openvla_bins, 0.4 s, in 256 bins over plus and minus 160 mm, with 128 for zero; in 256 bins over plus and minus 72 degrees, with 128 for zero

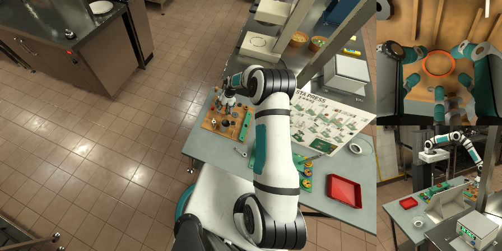R 245 -115 1030, 0 47 88, -42 -80 43, 67, tips 0 -42 147, 39 -13 146, 24 33 147, -24 34 146, -39 -13 146. Base. Camera 889, 0 -47 -88

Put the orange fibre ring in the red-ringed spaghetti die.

129 133 137 128 128 128 108 128 128 128 128 128 128 128 128 128 128 128 128 128 128 128 128 128 128
